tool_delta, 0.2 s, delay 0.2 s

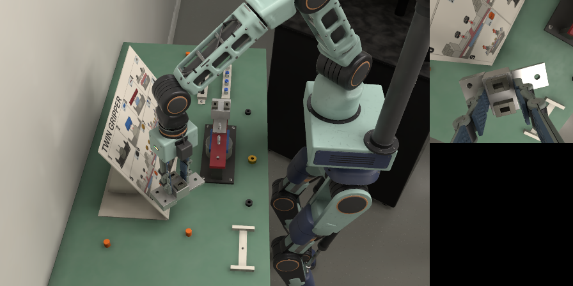R -83 977 792, -1 100 -1, 78 1 63, 39. Base. Camera 1144, 1 73 69, 100 -1 0

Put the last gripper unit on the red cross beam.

R523574481499500465490
